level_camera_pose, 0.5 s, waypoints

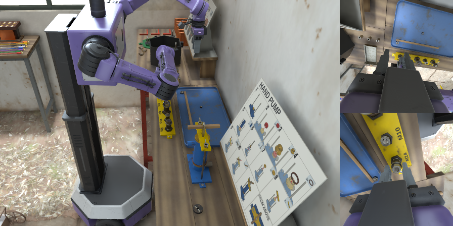R -10 867 1311, 0 100 0, -100 0 10, 31. L 149 661 1384, 0 100 0, 9 0 -100, 36. Base. Camera 931, 1 62 79, 100 -2 0
R498717578500600500400500510031 L537665596500600500509500400036 B500500500

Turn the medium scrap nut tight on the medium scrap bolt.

R497717578499600500401499485000
